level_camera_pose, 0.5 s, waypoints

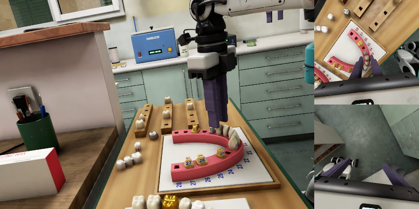R 609 60 1293, 0 100 0, 73 0 69, 128. L 111 234 528, 0 100 0, 70 0 71, 28. Base. Camera 322, -5 31 95, 99 16 0
R652515573500600500573500569128 L528558382500600500570500571028 B500500500

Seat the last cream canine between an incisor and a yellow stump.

L509553399500600500587500549036
